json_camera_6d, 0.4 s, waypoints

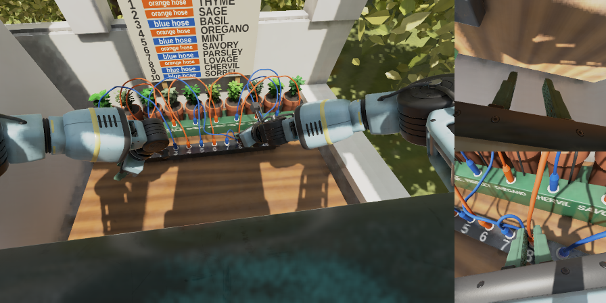R 48 -65 736, -46 -3 89, 78 -50 38, 12. L -344 61 618, -71 50 50, 13 79 -60, 40. Base. Camera 620, 0 -60 -80
{"right": {"position": [0.048, -0.065, 0.736], "rotation": [-0.427, -0.868, -0.254, 0.779, -0.496, 0.385], "gripper": 0.012}, "left": {"position": [-0.344, 0.061, 0.618], "rotation": [0.695, 0.355, 0.625, 0.134, 0.790, -0.598], "gripper": 0.040}, "base": [0.000, 0.000, 0.000]}

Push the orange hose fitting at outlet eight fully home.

{"right": {"position": [0.050, -0.065, 0.731], "rotation": [-0.435, -0.870, -0.233, 0.779, -0.493, 0.387], "gripper": 0.019}, "left": {"position": [-0.344, 0.059, 0.618], "rotation": [0.695, 0.355, 0.625, 0.135, 0.790, -0.598], "gripper": 0.040}, "base": [0.000, 0.000, 0.000]}
